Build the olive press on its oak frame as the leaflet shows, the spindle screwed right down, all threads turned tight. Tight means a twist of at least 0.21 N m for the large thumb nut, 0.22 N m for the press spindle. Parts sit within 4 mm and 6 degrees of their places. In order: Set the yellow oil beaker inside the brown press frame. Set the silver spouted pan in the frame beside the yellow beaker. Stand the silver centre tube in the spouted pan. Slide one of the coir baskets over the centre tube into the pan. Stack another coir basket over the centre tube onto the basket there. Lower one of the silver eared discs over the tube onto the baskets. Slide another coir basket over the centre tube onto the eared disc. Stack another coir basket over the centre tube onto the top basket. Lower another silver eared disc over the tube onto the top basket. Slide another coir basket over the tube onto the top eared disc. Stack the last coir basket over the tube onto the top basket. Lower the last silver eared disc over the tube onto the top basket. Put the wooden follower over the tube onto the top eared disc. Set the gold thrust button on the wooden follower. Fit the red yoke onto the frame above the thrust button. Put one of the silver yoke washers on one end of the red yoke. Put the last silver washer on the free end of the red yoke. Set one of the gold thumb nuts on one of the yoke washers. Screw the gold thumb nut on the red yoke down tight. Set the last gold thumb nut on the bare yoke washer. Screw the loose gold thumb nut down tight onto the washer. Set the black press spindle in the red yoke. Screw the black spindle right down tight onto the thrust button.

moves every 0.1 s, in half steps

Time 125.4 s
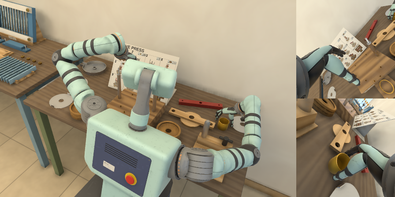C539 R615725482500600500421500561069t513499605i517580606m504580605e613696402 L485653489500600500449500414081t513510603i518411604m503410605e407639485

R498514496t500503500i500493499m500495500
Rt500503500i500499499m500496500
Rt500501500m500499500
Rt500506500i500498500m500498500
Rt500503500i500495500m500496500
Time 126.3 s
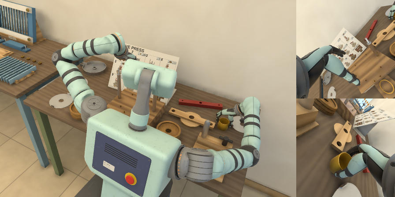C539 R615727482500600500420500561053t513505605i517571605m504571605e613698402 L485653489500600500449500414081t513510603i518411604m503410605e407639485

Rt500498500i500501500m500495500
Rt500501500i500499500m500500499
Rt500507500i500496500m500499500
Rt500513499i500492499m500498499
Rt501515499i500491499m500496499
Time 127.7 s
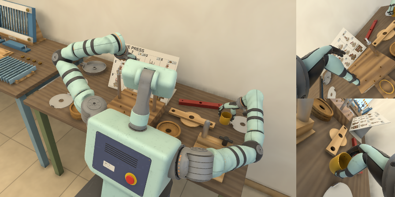C539 R615713482500600500421500561050t513506605i518569605m503568605e615692403 L485653489500600500449500414081t513510603i518411604m503410605e407639485

R498388496
R500386498
R500388498
R500390498
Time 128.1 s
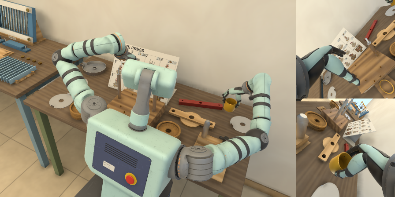C539 R615689482500600500420500561050t513506605i518569605m503568605e617677406 L485653489500600500449500414081t513510603i518411604m503410605e407639485

R500388496
R498392496
R498416498
R500446498
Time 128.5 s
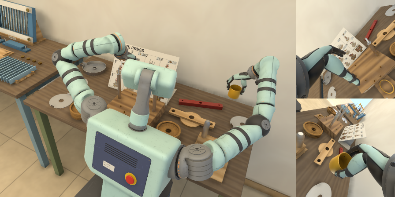C539 R615669482500600500420500561050t513506605i518569605m503568605e614661410 L485653489500600500449500414081t513510603i518411604m503410605e407639485

hold
R500496498
R500502498
R498500496
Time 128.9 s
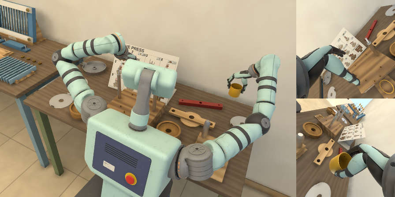C539 R615668482500600500420500561050t513506605i518569605m503568605e614660411 L485653489500600500449500414081t513510603i518411604m503410605e407639485

hold
hold
hold
L500496496
R498484496e492486503 L498484494e497484492
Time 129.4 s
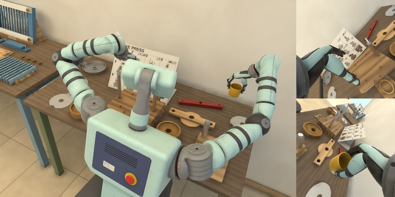C539 R615668482500600500421500561050t513506605i518569605m503568605e614660410 L485652488500600500449500414081t513510603i518411604m503410605e407639485

R498470494502500500500e488464499 L498472494502500500500e491466483
R498466494e484458499 L498468494e491462485
R498484496500500500500e486474505 L500482498500500500500e496476494
R500502500 L500498502
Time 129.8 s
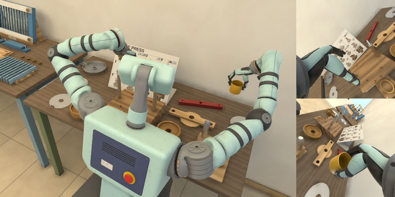C539 R615663481500600501420500561050t513506605i518569605m503568605e612653409 L485648488500600501449501414081t513510603i518411604m503410605e405632482

L502502504
hold
hold
hold
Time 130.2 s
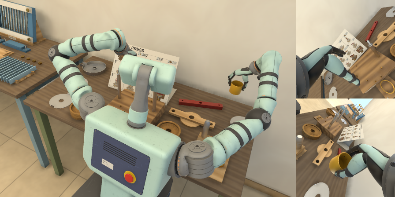C539 R615664482500600500420500561050t513506605i518569605m503568605e612653410 L485648489500600500449500414081t513510603i518411604m503410605e405632482

B500502500
B498507498
B497515496
B495524495
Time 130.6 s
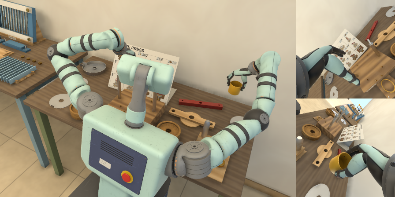C539 R613664482500600501421499561050t513506605i518569605m503568605e609653410 L483648490500600501448500415081t513510603i518411604m503410605e402632484

B494532494
B492539492
B491545490
B490551488
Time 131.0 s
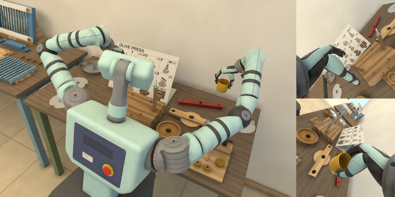C539 R597664485500600501423500563050t513506605i518569605m503568605e594653413 L468648496500600501446500416081t513510603i518411604m503410605e389632491

B490556488
B489560487
B488563486
L496498500 B487567485
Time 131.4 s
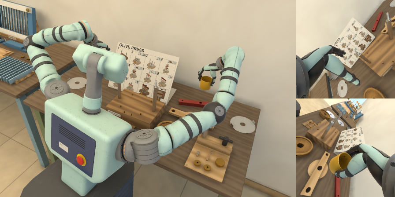C539 R576664490500600501425500566050t513506605i518569605m503568605e571653418 L447648507500600500442500418081t513510603i518411604m503410605e369632504

B487569485
B487569485
B487568485
B487566486
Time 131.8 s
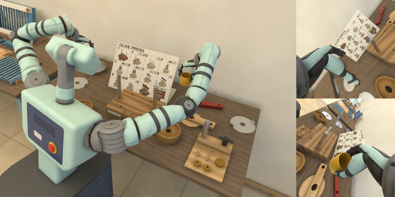C539 R552663497500600500428500570050t513506605i518569605m503568605e544653425 L424648519500600500439500421081t513510603i518411604m503410605e346632520

B488564486
B489561487
B489556488
B490551489
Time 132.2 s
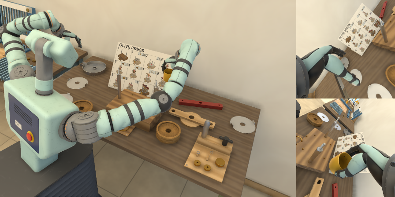C539 R532663504500600500431500573050t513506605i518569605m503568605e520653432 L405648531500600500436500423081t513510603i518411604m503410605e327632536

B491546490
B493539491
B494532493
Ri499490499m501495500 B495524495
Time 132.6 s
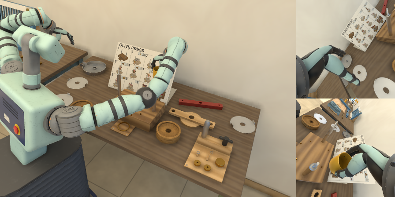C539 R519663508500600500433500574050t513506605i518569605m503568605e504653437 L393648539500600500434500425081t513510603i518411604m503410605e315632546

B497516496
B498508498
hold
hold
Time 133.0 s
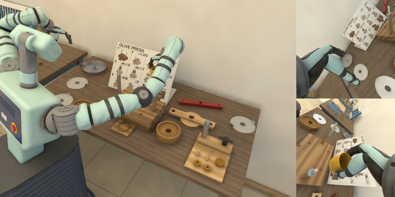C539 R517664508500600500433500575050t513506605i518569605m504568606e500653438 L391648540500600500433500425081t513510603i518411604m503410605e311632549

hold
hold
hold
R477488488500502500500
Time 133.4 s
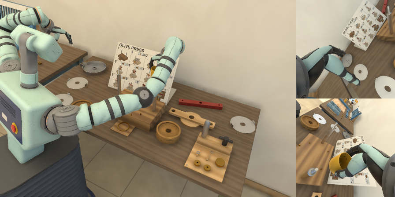C539 R517663508500600500434500575050t513506605i518569605m504568606e501653438 L391648540500600500433500425081t513510603i518411604m503410605e311632549

R460486473
R442510457500504500500
R429538446500504500500
R426552436500504502500
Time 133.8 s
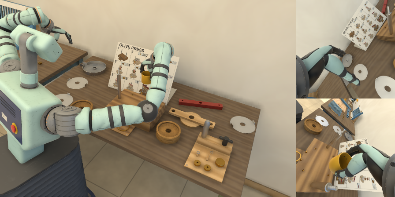C539 R504668499501600501436500577050t513506605i518569605m504568606e505660425 L391648540500600500433500425081t513510603i518411604m503410605e311632549

R430554429
R434554425498498502500
R436554427498492502500
R440562433500484502500
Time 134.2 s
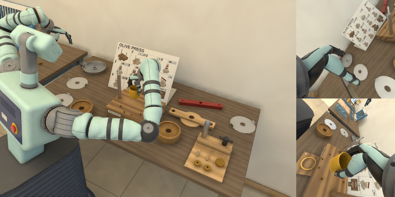C539 R489681484501600501434500575050t513506605i518569605m504568606e507669405 L391648540500600500433500425081t513510603i518411604m503410605e311632549

R445572440500476502500e492552447
R450584452498470502500e489560469
R457594465498466502500e487566483
R468600477498466500500e483568493
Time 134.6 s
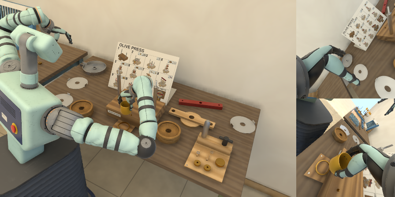C539 R480700475500600501418500558050t513506605i518569605m504568606e504681396 L391648540500600500433500425081t513510603i518411604m503410605e311632549

R479600486498470500500e482566499
R487588491500480500500e480560502
R492572495500488500500e482550501
R496542496e488530503
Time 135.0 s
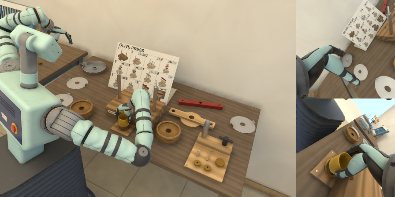C539 R477719473500600500411500546050t513506605i518569605m504568606e500694395 L391648540500600500433500425081t513510603i518411604m503410605e311632549

R498516498
hold
R498498500
hold
R500498498
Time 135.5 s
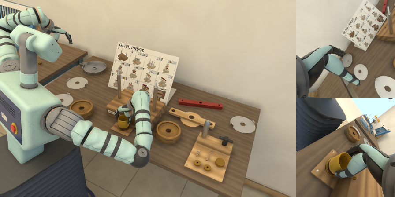C539 R477720473500600500411500546050t513506605i518569605m504568606e499696395 L391648540500600500433500425081t513510603i518411604m503410605e311632549

hold
hold
R498504500502500498500
R498512500506500496500
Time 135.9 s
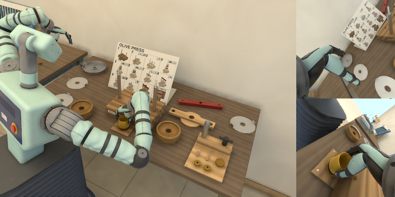C539 R477721474501600501411500546050t513506605i518569605m504568606e499696395 L391648540500600500433500425081t513510603i518411604m503410605e311632549

R498516500
R498516498502500498500
R500508498
hold
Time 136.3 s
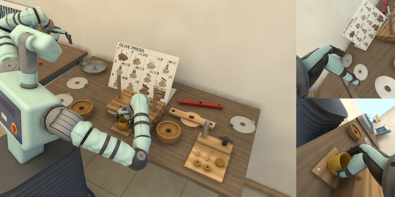C539 R477724474502600503411501546050t513507605i518569605m504569606e498699394 L391648540500600500433500425081t513510603i518411604m503410605e311632549

hold
hold
hold
hold
Li501500500m501500500
Li502500500
Lm502500500
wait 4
R500498498
hold
hold
hold
Rt502512499i499491499m500495499 L503494518500502500500t500499500i500504501m500502500
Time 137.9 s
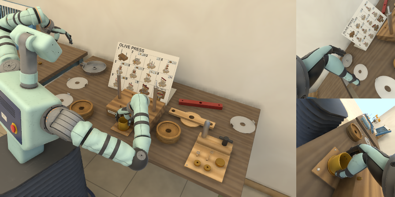C539 R477724474503600503411501546050t513507605i518569605m504569606e498699394 L391648540500600500433500425081t513510603i520411604m506410605e311632549

Rt501505500i500496500m500498500 L509494539500508500500t500493501i500510501m500507500
Rt500499500i500501500m500501500 L515518557500516500500t500488501i500514501m500512500
L516544569500522500500t500485501i500512500m500512500
Rt499498500i500501500m500502500 L516558575502524500500t500488500i500511500m500512500
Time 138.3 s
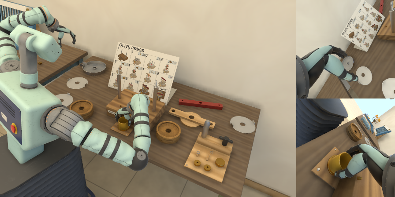C539 R477724474503600503411501546053t513506605i518571605m504570606e498699394 L394653552500600500426500433063t513499605i520425606m505421605e309636549

Rt500498500i500502500m500502500 L516564573502524498500t500490500i500504500m500510500
Rt500495500i500505500m500505500 L516566571502524498500i500504500m500505500
R500492498t500491500i500511500m500511500 L516568571502524500500t500498500i500501500m500501500
R500474498t500493500i500509500 L516568571500524500500t500490499i500506499m500504499
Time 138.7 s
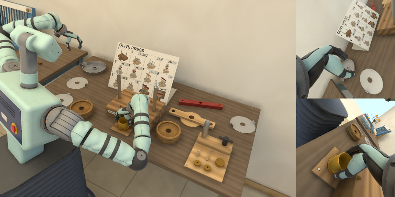C539 R477724474503600503411501546064t513500605i518577605m504576606e498698394 L398667568500600500415500448047t513490605i520431606m505430605e307643550

R498450500i500505500m500506499 L514566571500524498500t500499500i500501500m500502500
R496430504500506500500 L514566573502522498500t500492499i500504499m500505499
R497416510500514500500 L516566573502522500500t500504500i500498500m500500501
R495410518500524502500 L516566573502522500500
